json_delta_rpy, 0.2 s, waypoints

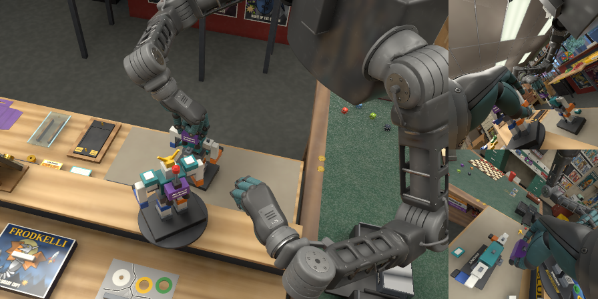R 384 -49 233, 0 2 -100, -68 73 1, 25, tips 15 18 124, 16 73 125, 6 45 63, -10 43 56. L 378 212 294, 8 -76 -64, -6 64 -77, 21, tips 14 -21 125, 16 -72 126, 6 -43 75, -10 -40 66. Base. Camera 659 606 979, -33 -57 -75, -90 44 6

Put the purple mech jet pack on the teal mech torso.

{"right": {"position": {"x": 2.7, "y": -19.0, "z": -36.0}, "rotation": {"roll": -0.1, "pitch": 0.0, "yaw": -0.5}, "grip": 0.10, "thumb": {"thumb_x": 1.1, "thumb_y": 18.1, "thumb_z": -3.9}, "index": {"index_x": 1.8, "index_y": -16.7, "index_z": -3.9}, "middle": {"middle_x": 0.0, "middle_y": -0.8, "middle_z": 0.5}, "ring": {"ring_x": 0.0, "ring_y": 0.0, "ring_z": -0.1}}, "left": {"position": {"x": 0.4, "y": 0.4, "z": 0.3}, "rotation": {"roll": 0.5, "pitch": 0.2, "yaw": 0.0}, "grip": 0.21, "thumb": {"thumb_x": 0.1, "thumb_y": 1.0, "thumb_z": 0.0}, "index": {"index_x": -0.2, "index_y": 0.5, "index_z": -0.3}, "middle": {"middle_x": 0.0, "middle_y": 0.0, "middle_z": 0.1}, "ring": {"ring_x": 0.0, "ring_y": -0.2, "ring_z": -0.8}}, "base": {"forward": 0.0, "left": -0.1, "turn_left": 0.0}}
